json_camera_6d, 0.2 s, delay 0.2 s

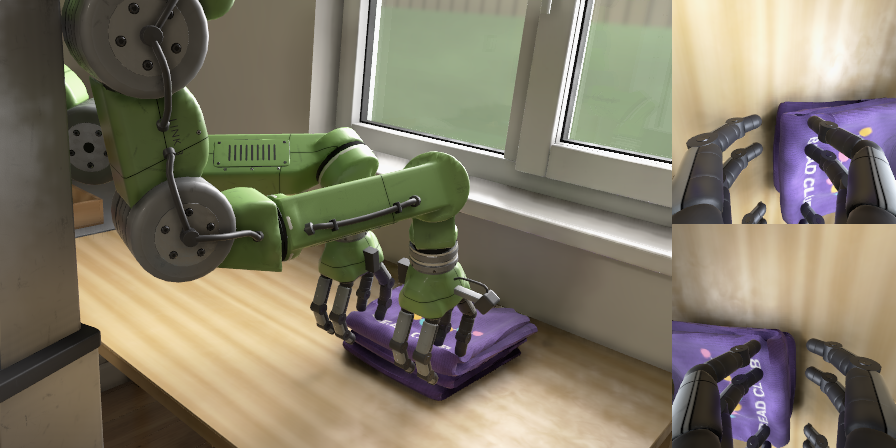R 134 178 879, 9 87 48, -67 40 -62, 50, tips 18 -33 146, 18 33 147, -18 33 146, -18 -33 147. L 29 141 968, 8 87 48, 68 -40 61, 50, tips 18 33 146, 18 -33 146, -18 -33 147, -18 33 146. Base. Camera 513, 7 -94 -32
{"right": {"position": [0.134, 0.178, 0.879], "rotation": [0.733, 0.269, -0.625, -0.675, 0.403, -0.618], "gripper": 0.050, "thumb": [0.018, -0.033, 0.146], "index": [0.018, 0.033, 0.147], "middle": [-0.018, 0.033, 0.146], "ring": [-0.018, -0.033, 0.147]}, "left": {"position": [0.029, 0.141, 0.968], "rotation": [-0.729, -0.273, 0.628, 0.680, -0.401, 0.614], "gripper": 0.050, "thumb": [0.018, 0.033, 0.146], "index": [0.018, -0.033, 0.146], "middle": [-0.018, -0.033, 0.147], "ring": [-0.018, 0.033, 0.146]}, "base": [0.000, 0.000, 0.000]}

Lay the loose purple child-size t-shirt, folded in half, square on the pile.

{"right": {"position": [0.133, 0.155, 0.867], "rotation": [0.733, 0.269, -0.625, -0.675, 0.403, -0.618], "gripper": 0.050, "thumb": [0.018, -0.033, 0.146], "index": [0.018, 0.034, 0.146], "middle": [-0.018, 0.033, 0.146], "ring": [-0.018, -0.033, 0.147]}, "left": {"position": [0.027, 0.118, 0.958], "rotation": [-0.729, -0.272, 0.628, 0.680, -0.401, 0.614], "gripper": 0.050, "thumb": [0.018, 0.034, 0.146], "index": [0.018, -0.033, 0.147], "middle": [-0.018, -0.033, 0.147], "ring": [-0.018, 0.033, 0.146]}, "base": [0.000, 0.000, 0.000]}
